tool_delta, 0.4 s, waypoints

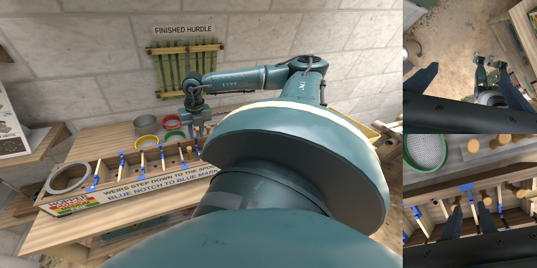R -20 393 432, 3 100 -1, 96 -2 28, 29. L -435 76 -191, 0 100 0, 51 0 86, 110. Base. Head -59 42. Camera 542, 0 67 74, 100 0 0

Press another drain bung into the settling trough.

R558645496500501499507 L500500500 B500500500
